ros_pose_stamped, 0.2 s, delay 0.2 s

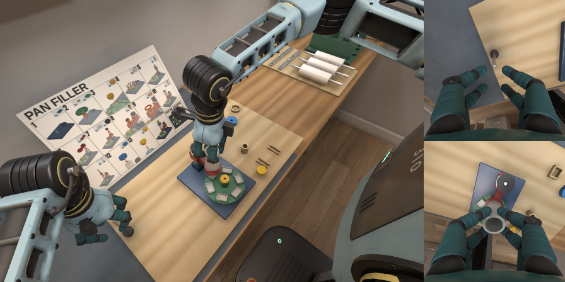R 420 45 163, 0 0 -100, 34 -94 0, 8, tips 19 -12 130, 19 12 130, -19 15 131, -19 -15 130. L 471 323 138, -1 0 -100, -34 -94 0, 24, tips 19 20 131, 19 -20 131, -19 -21 131, -19 20 131. Base. Camera 204 262 608, 43 -43 -79, -74 -67 -3
right_pose: {position: {x: 0.4199, y: 0.0446, z: 0.1634}, orientation: {x: 0.985, y: 0.175, z: 0.000, w: 0.000}}
right_gripper: {position: 0.0077}
right_thumb: {thumb_x: 0.0194, thumb_y: -0.0119, thumb_z: 0.1296}
right_index: {index_x: 0.0186, index_y: 0.0120, index_z: 0.1299}
right_middle: {middle_x: -0.0186, middle_y: 0.0147, middle_z: 0.1308}
right_ring: {ring_x: -0.0186, ring_y: -0.0151, ring_z: 0.1303}
left_pose: {position: {x: 0.4712, y: 0.3229, z: 0.1382}, orientation: {x: 0.985, y: -0.172, z: -0.003, w: 0.001}}
left_gripper: {position: 0.0238}
left_thumb: {thumb_x: 0.0186, thumb_y: 0.0199, thumb_z: 0.1312}
left_index: {index_x: 0.0186, index_y: -0.0201, index_z: 0.1314}
left_middle: {middle_x: -0.0186, middle_y: -0.0206, middle_z: 0.1314}
left_ring: {ring_x: -0.0186, ring_y: 0.0202, ring_z: 0.1314}
base: {forward: 0.0000, left: 0.0000, turn_left: 0.000}

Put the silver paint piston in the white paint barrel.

right_pose: {position: {x: 0.4197, y: 0.0438, z: 0.1638}, orientation: {x: 0.938, y: -0.347, z: -0.002, w: 0.001}}
right_gripper: {position: 0.0000}
right_thumb: {thumb_x: 0.0184, thumb_y: 0.0013, thumb_z: 0.1238}
right_index: {index_x: 0.0186, index_y: -0.0086, index_z: 0.1191}
right_middle: {middle_x: -0.0186, middle_y: -0.0099, middle_z: 0.1189}
right_ring: {ring_x: -0.0186, ring_y: 0.0073, ring_z: 0.1194}
left_pose: {position: {x: 0.4711, y: 0.3228, z: 0.1384}, orientation: {x: 0.985, y: -0.172, z: -0.003, w: 0.001}}
left_gripper: {position: 0.0242}
left_thumb: {thumb_x: 0.0186, thumb_y: 0.0201, thumb_z: 0.1313}
left_index: {index_x: 0.0186, index_y: -0.0208, index_z: 0.1313}
left_middle: {middle_x: -0.0186, middle_y: -0.0205, middle_z: 0.1314}
left_ring: {ring_x: -0.0186, ring_y: 0.0202, ring_z: 0.1311}
base: {forward: 0.0000, left: -0.0001, turn_left: 0.000}
